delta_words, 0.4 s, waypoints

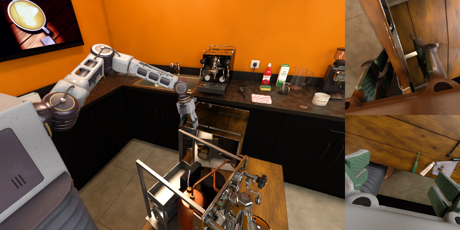R -188 289 -191, 0 100 0, -43 0 -91, 112. L 74 545 785, 19 98 -10, 86 -21 -46, 51. Camera 1638, -2 52 86, 100 5 0

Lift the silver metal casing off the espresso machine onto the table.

R up 1 L left 2 up 31 tipaway 0 open 31
